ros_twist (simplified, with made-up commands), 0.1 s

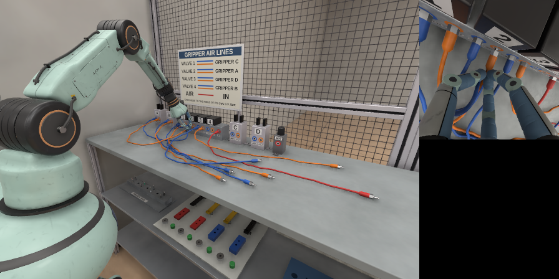R 638 190 57, 41 -19 -89, -10 -98 16, 0, tips 0 -14 147, 6 1 149, -4 1 148. Base. Camera -121 -554 366, 74 58 -34, 61 -79 -2

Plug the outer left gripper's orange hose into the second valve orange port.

twist: {linear: {x: 0.043, y: -0.006, z: -0.001}, angular: {x: 0.00, y: 0.00, z: 0.00}}
gripper: {position: 0.042}
thumb: {thumb_x: 0.000, thumb_y: 0.000, thumb_z: 0.000}
index: {index_x: 0.000, index_y: 0.000, index_z: 0.000}
middle: {middle_x: 0.000, middle_y: 0.000, middle_z: 0.000}
cmd_vel: {linear: {x: 0.000, y: 0.000}, angular: {z: 0.00}}
